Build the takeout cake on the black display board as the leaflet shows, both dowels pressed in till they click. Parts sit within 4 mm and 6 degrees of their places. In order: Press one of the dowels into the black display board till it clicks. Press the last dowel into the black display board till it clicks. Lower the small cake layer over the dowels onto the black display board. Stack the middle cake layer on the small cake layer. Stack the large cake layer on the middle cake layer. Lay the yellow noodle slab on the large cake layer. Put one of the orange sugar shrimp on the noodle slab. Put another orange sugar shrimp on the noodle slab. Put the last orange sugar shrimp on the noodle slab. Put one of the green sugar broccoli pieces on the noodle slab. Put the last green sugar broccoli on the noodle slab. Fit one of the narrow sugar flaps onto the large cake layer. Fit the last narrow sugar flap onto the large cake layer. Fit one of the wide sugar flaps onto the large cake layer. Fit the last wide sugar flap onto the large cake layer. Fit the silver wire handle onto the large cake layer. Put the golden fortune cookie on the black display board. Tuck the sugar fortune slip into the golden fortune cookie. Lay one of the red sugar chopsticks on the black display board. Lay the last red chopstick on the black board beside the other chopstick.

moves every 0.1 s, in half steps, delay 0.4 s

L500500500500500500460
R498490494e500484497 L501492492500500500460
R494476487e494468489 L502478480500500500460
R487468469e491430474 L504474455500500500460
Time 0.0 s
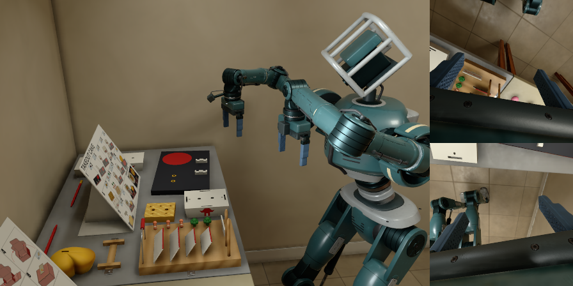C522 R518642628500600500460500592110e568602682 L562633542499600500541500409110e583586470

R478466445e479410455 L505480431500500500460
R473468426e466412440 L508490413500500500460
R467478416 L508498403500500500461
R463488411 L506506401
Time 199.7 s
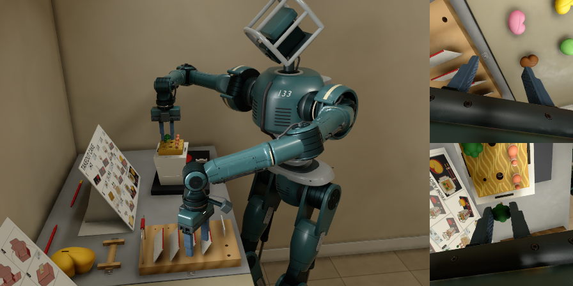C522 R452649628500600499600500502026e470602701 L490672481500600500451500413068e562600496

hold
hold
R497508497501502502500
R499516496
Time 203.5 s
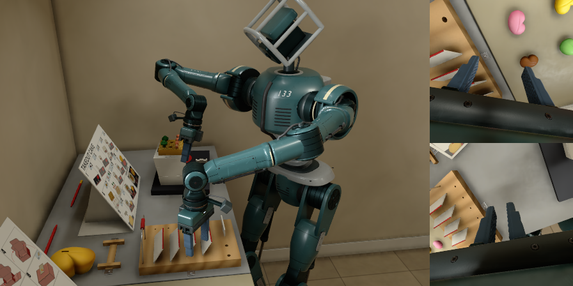C522 R473657587475596484515520597018e451588663 L490672481500600500451500413068e562600496

R530524433513438525500
R530526433516438528500e528490399
R532526435517440530500
R532524432518440532500
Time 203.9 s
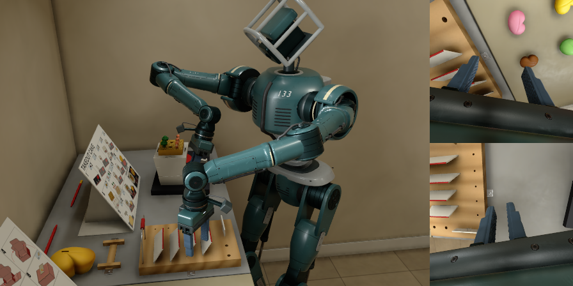C522 R480662573467592478464509593018e450586640 L490672481500600500451500413068e562600496

R530526433520442530500
R528528433521442532500
R528528433522444533500
R530532426522444533500
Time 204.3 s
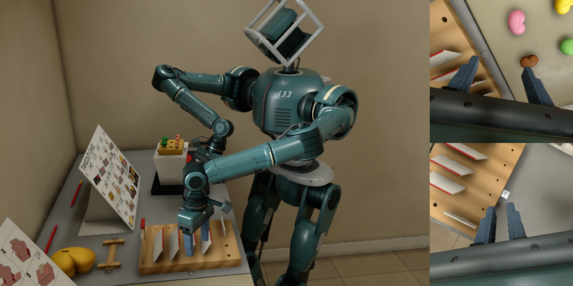C522 R487668558458587472426486566018e457585617 L490672481500600500451500413068e562600496

R530538420524448532500
R525544420520458527500e558540439
R518544428515468521500e531570462
R508536447507482512500e513570481
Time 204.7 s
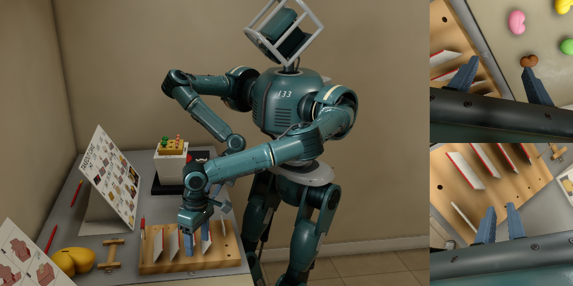C522 R493674542451580467413457525018e468586598 L490672481500600500451500413068e562600496

R500526469504492505500e506544492 Le500498500
R497514487
hold
hold
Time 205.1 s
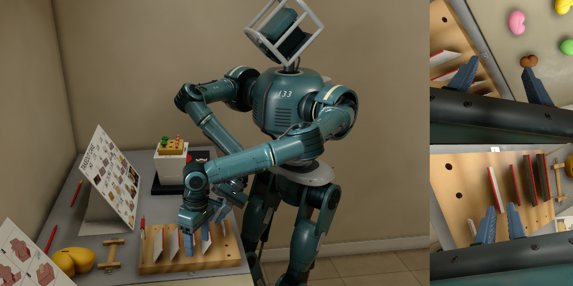C522 R498683526446575463421440493018e480595584 L490672481500600500451500413068e562600496

hold
R499500498500500500489
hold
R500500500
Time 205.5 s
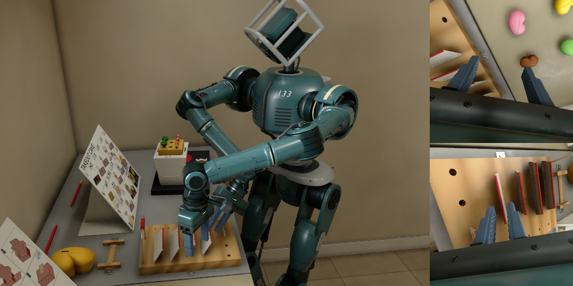C522 R498686523446575463422439491018e481601583 L490673481500600500451500413068e562600496

hold
hold
hold
R500500500500500500515
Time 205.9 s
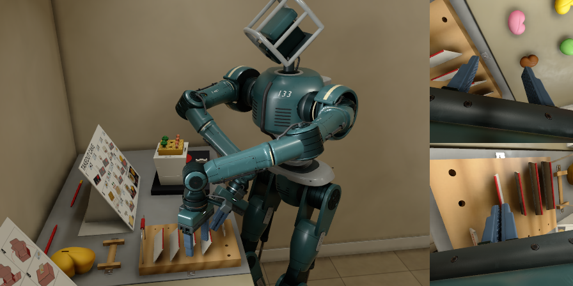C522 R498686523446575463422439491003e481601583 L490672481500600500451500413068e562600496

hold
hold
hold
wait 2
R500500500500500500488
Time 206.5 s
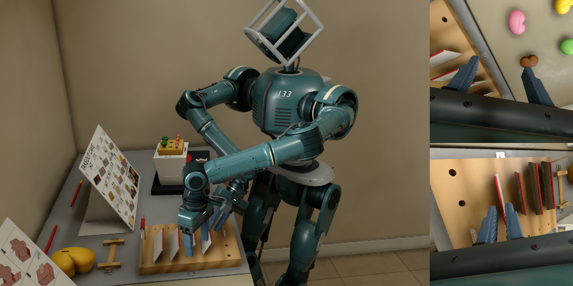C522 R498686523446575463422439491017e481601583 L490672481500600500451500413068e562600496

hold
hold
hold
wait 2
R500500500500500500515
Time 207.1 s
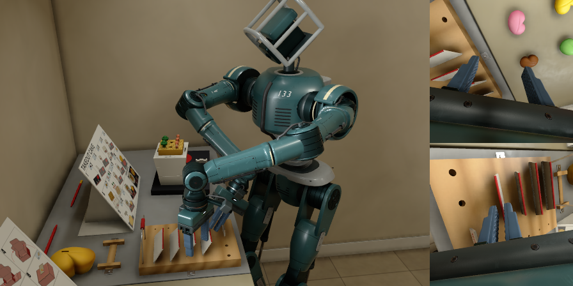C522 R498686523446575463422439491006e481601583 L490672481500600500451500413068e562600496

hold
hold
hold
hold
hold
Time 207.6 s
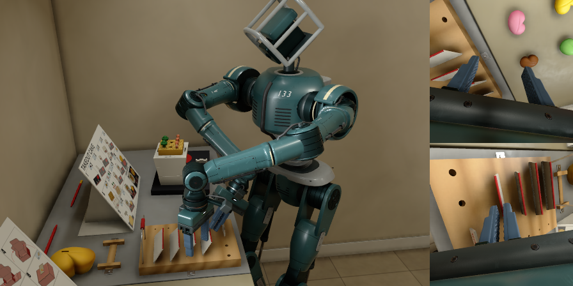C522 R498686523446575463422439491013e481601583 L490672481500600500451500413068e562600496

R500500500500500500488
hold
hold
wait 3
R500500500500500500516
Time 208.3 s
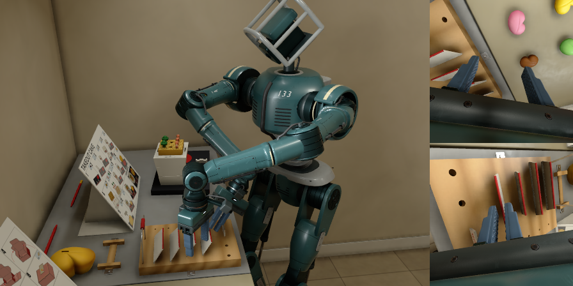C522 R498686523446575463422439491007e481601583 L490672481500600500451500413068e562600496

hold
hold
hold
hold
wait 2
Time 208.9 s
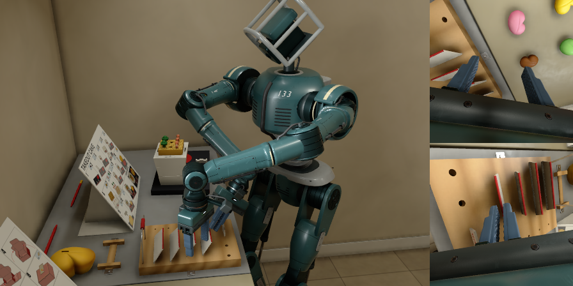C522 R498686523446575463422439491012e481601583 L490672481500600500451500413068e562600496

hold
R493508495498500501500e493520504
R487518490e488536507 Le500498500
R481524487e492532506
R481524487
R485520489
R488516492
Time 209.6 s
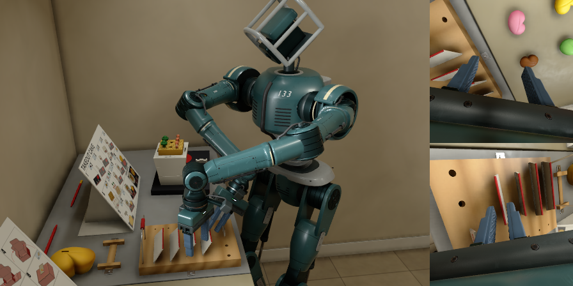C522 R497686523445575462422438491018e481602584 L490672481500600500451500413068e562600496

hold
R499502498
hold
R500500500500502500488
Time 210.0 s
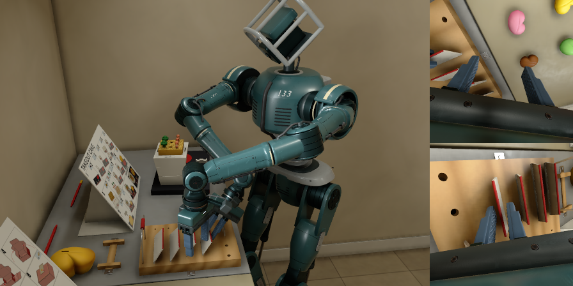C522 R493691520445575462422438491018e480608584 L490672481500600500451500413068e562600496

hold
hold
hold
R500500500
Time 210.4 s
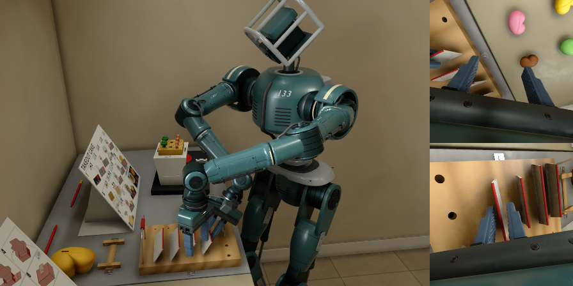C522 R493692520445575462422438491018e480608584 L490672481500600500451500413068e561600496

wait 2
R500484500 L500480500
R500466500 L500458500
R503448497 L500436500
R508434494 L501428502
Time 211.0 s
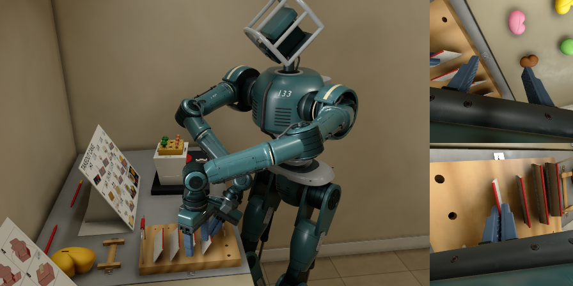C522 R493693520445575463422438492003e480608584 L490672481500600500451500413068e561600496

R511414491 L500440500
R511400491 L500462500
R506402495 L500482500
R498418501 L500494500
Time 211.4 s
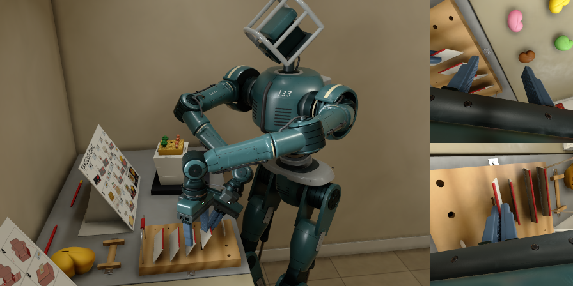C522 R493684519445575463422438492003e479604585 L490662481500600500451500413068e562596495

R489446509
R485472513e484484518
R489490509e489496512
R496498501e497502503
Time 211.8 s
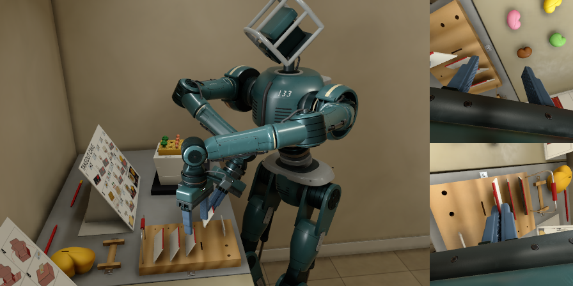C522 R495663518445575463422438492003e478591586 L490655481500600500452500413068e563591496

hold
hold
B500500499
B503501491
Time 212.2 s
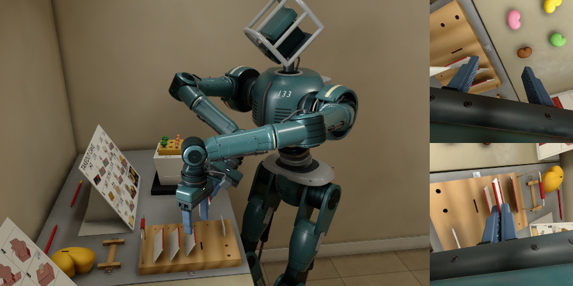C522 R493658520445575463422438492003e476586590 L490655481500600500452500413068e563591496

B509504477
B517507462
R497502500500498500500 B523510449
B527511438
B529511433
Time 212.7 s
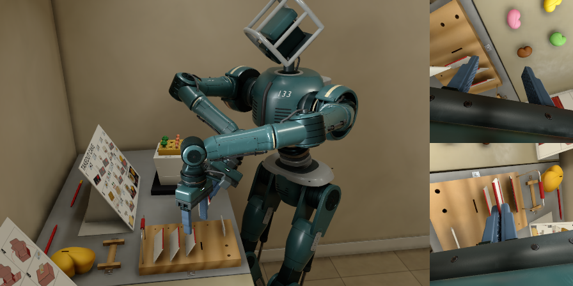C522 R492658520444575463422438493003e475587590 L489655481500600500451500413068e562591495

B530512430
R499500498 B529512433
B526510439
B521508449
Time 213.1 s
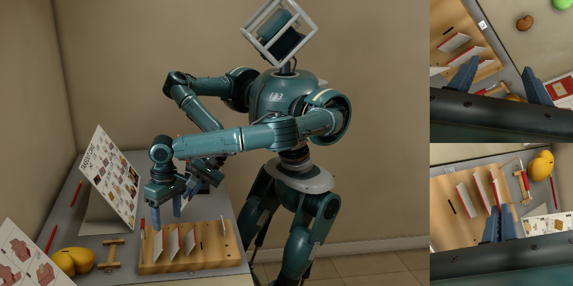C522 R475658524440575471422438504003e468586596 L466655486500600500439500421068e540591490

B515506463
B509504479
hold
hold
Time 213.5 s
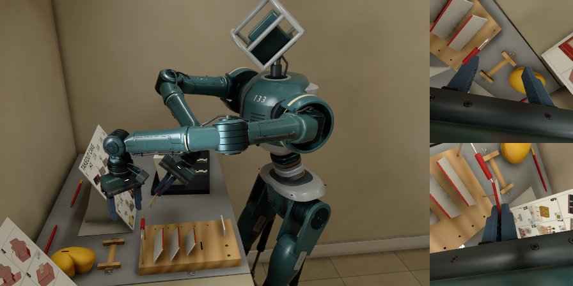C522 R452658534435575484424438519003e461586606 L436655498500600500424500435068e509591487

hold
hold
hold
R500500500
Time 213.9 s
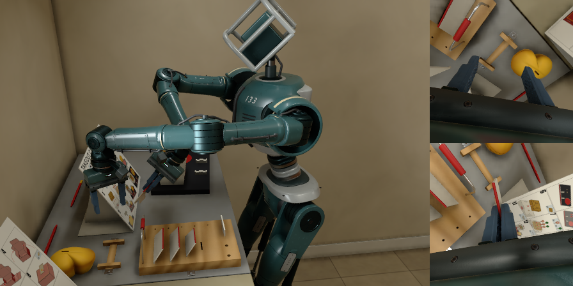C522 R444658539434575489426438525003e458587610 L425655505500600500419500441068e498591488

hold
hold
R496480511500504500500
R495458525500512500500
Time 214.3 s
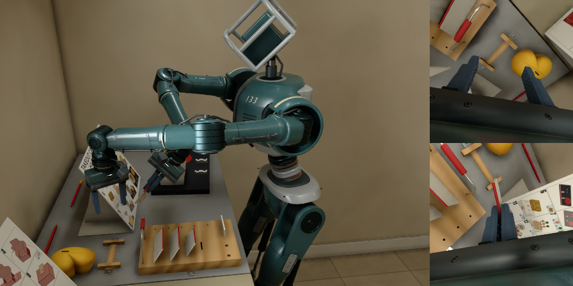C522 R445658539434575489426438525003e458587610 L426655505500600500419500441068e498591488

R496442545498532501500
R497436559497550500500
R496444568497562500500
R496456568497568500500
R495466563497570500500e515468493
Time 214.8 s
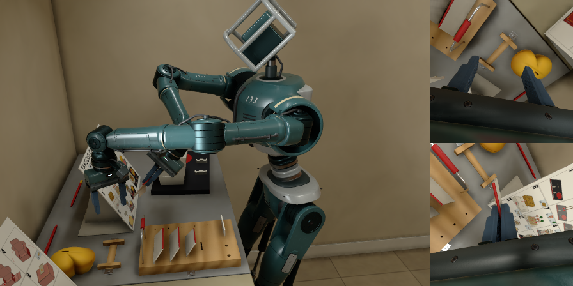C522 R444652543434574493428438531003e458584612 L426655505500600500419500441068e498591488

R496474561497572500500e527448488
R496476558498572501500e529448489
R494478559498570501500e525458495
R494480559497568500500e512472505
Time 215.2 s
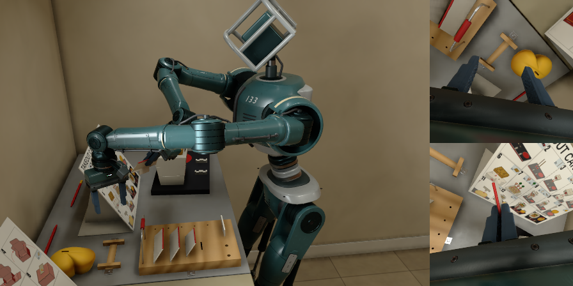C522 R443641557438575522449440562003e459578615 L426655505500600500419500441068e498591488

R494482562497570500500e500488516
R495484563497570500500
R495486563497568500500
R495486566499568498500
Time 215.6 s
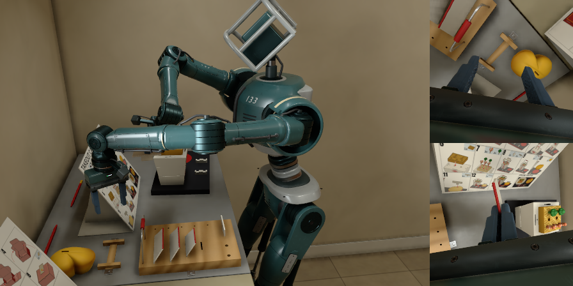C522 R442636570457576549489441580003e465568613 L426655505500600500419500441068e498591488

R496488568499568498500
R496490568497570500500
R498490569497570500500e489500561
R499492571499568498500e494498568
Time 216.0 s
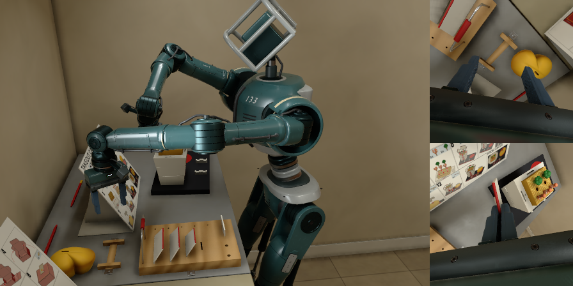C522 R441632584487577562531444576003e463567619 L426655505500600500419500441068e498591488

R501492570499568498500e496500573
R502494571499570498500
R502496571499568498500
R503498573500568500500
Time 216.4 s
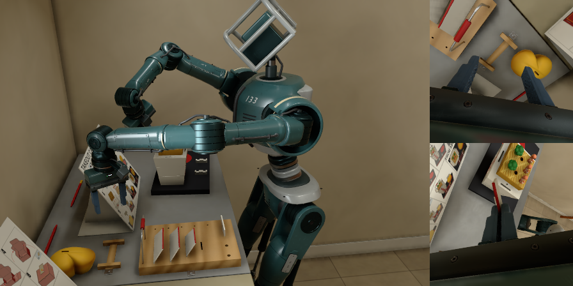C522 R441630600521579558566445551003e460567632 L426655505500600500419500441068e498591488

R506500573500568500500
R506502573499568498500
R507504572497568500500
R509506570499568498500e539534610
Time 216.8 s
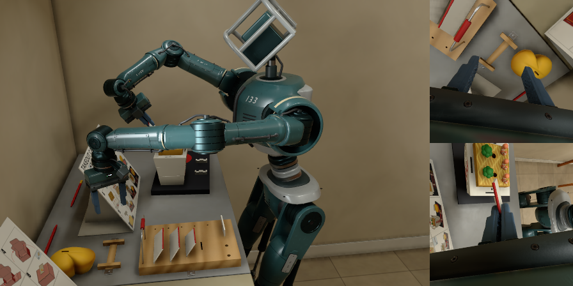C522 R441629615548579539582444512003e459568649 L426655505500600500419500441068e498591488

R512508571499570498500e547544609
R512510571499568498500e557552606
R514512567500568500500e564562600
R515518565502568499500e574570592
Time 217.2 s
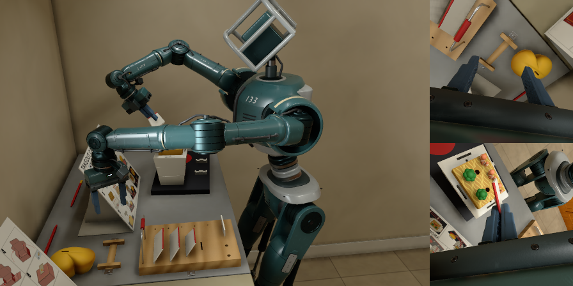C522 R442630631561579508577444470003e464571671 L426655505500600500419500441068e498591488

R516524567499568498500e586576585
R521536569499568498500e597584576
R525550568500566497500
R526564551500554497500
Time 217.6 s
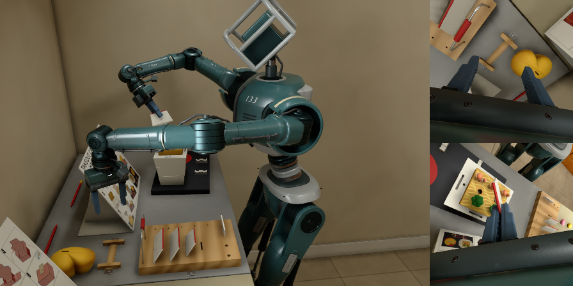C522 R445632647557578475551443435003e477583695 L426655505500600500419500441068e498591488

R523568531500538500500
R517558514500522500500
R511538504500510500500
R504518499
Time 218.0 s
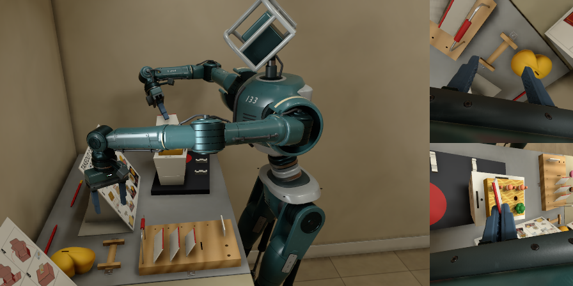C522 R450642662539577450512442419003e497601712 L426655505500600500419500441068e498591488

R502506499
hold
hold
R503508500502502499500
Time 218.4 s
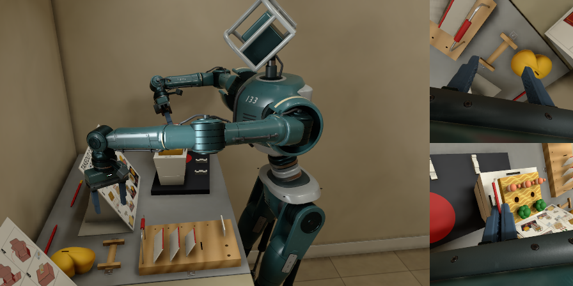C522 R454653664531577445500442419003e508609715 L426655505500600500419500441068e498591488

R506518501
R506522501
R503520500
R500516500
R500512500
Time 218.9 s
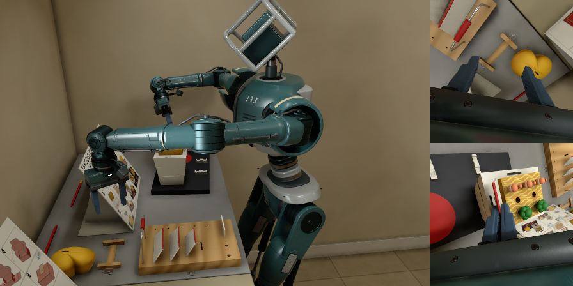C522 R454654664531578445500442418003e509610716 L426655505500600500419500441068e498591488

R500508500
hold
hold
hold
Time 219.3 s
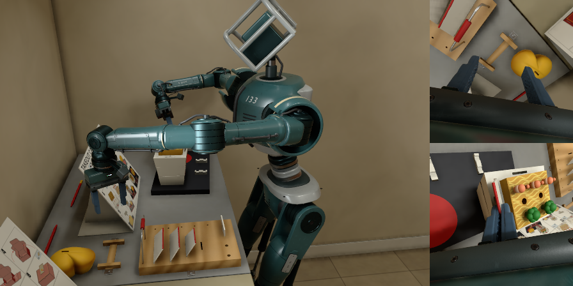C522 R455658664531578445499443418003e509610716 L426655505500600500419500441068e498591488

R499510498
R499520498501500502511e498490501
hold
R502504499
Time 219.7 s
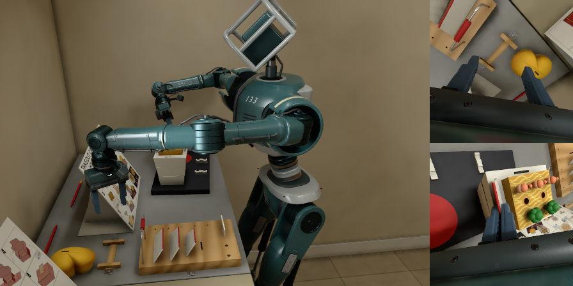C522 R455659664531578445499443418003e509610716 L426655505500600500419500441068e498591488

hold
hold
hold
R493484511
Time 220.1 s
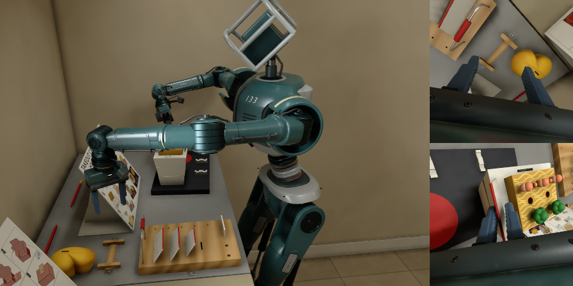C522 R455662664530578446500443418014e509608716 L426655505500600500419500441068e498591488

R486464524
R480442535
R478424539
R485414526
R498420507
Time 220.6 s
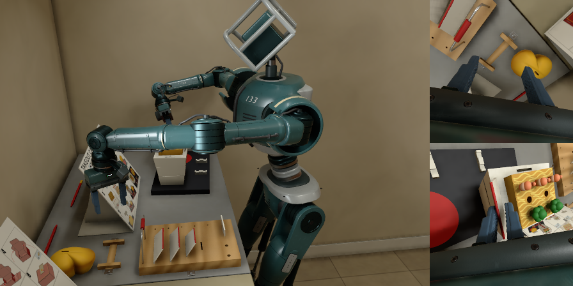C522 R454659666530578446500443418014e509608716 L426655505500600500419500441068e498591488

R507444489
R510472481
R508490485
hold
